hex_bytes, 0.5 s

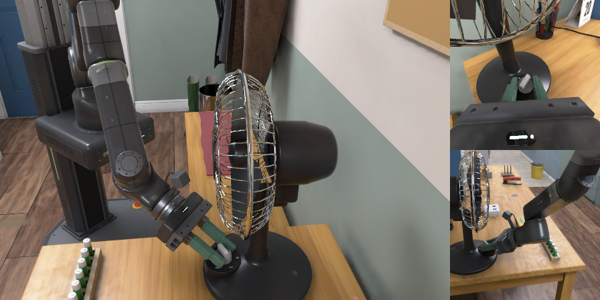R -1 534 537, 77 49 -40, -46 -1 -89, 31. Camera 585, 0 50 87, 100 0 0

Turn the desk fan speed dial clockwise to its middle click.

8007F77FC7F57FF80E8FF
